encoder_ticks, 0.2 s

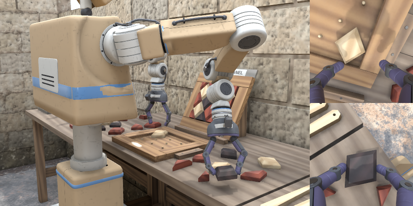R joints 105 40 -134 120 -79 1 21, 244 -416 134, -25 -36 -90, -81 59 -1, 52, tips 0 -35 146, 0 34 146. L joints 100 11 -115 89 -67 9 99, 405 141 148, 0 0 -100, -36 93 0, 66, tips 0 42 146, 0 -41 146. Torso joints 539. Base. Camera -424 -1027 487, 56 81 -17, 82 -57 -1
3243,2509,520,3417,1154,2062,2283,52,0,-35,146,0,34,146,3182,2176,744,3062,1286,2148,3174,66,0,42,146,0,-41,146,539,0,0,2048

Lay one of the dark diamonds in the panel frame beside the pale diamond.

3264,2380,518,3479,1181,2063,2299,38,0,-25,144,0,20,143,3224,2219,657,3044,1350,2198,2882,66,0,42,146,0,-42,146,539,0,0,2048
